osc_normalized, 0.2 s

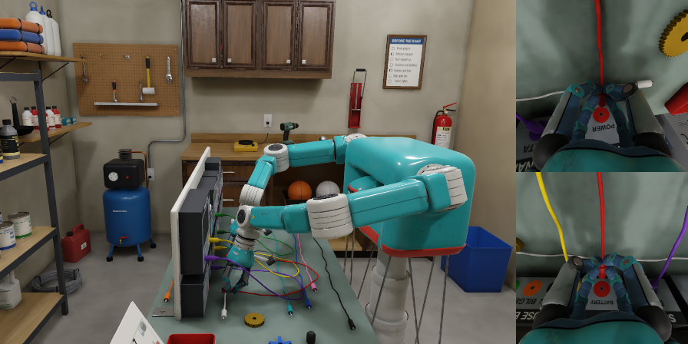R 532 -83 43, 25 -4 -97, 76 63 17, 9, tips 0 -8 122, 10 0 123, 0 15 124, -14 0 124. L 557 126 35, 27 14 -95, -61 79 -6, 10, tips 0 10 122, 9 0 123, 0 -14 124, -14 0 124. Base. Camera 627 1115 626, -14 -96 -24, -99 14 2

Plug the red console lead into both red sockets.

[0.009, 0.002, -0.022, 0.000, 0.000, 0.000, 1.00, 0.000, 0.000, 0.000, 0.000, 0.000, 0.000, 0.000, 0.000, 0.000, 0.000, 0.000, 0.000, 0.005, -0.002, -0.014, 0.000, 0.000, 0.000, 1.00, 0.000, 0.000, 0.000, 0.000, 0.000, 0.000, 0.000, 0.000, 0.000, 0.000, 0.000, 0.000, 0.000, 0.000, 0.000]
